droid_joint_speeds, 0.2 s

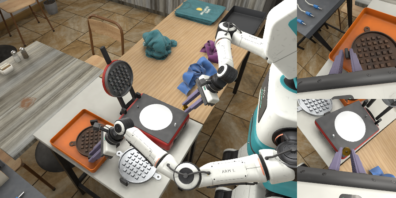R joints 92 24 -88 128 -120 91 -113, 424 -21 928, 53 13 -84, 53 -82 20, 28. L joints 69 23 -62 53 -149 69 58, 753 319 837, 57 29 -77, 47 -88 1, 22. Torso joints 303. Base. Camera 298 689 1770, 27 -61 -74, -93 -37 -4

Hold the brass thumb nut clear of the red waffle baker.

[0.00, 0.00, 0.00, 0.00, 0.00, 0.00, 0.00, 1.00, -0.01, 0.07, 0.00, 0.19, 0.00, 0.11, 0.06, 0.83, 0.000, 0.000, 0.000, 0.00]
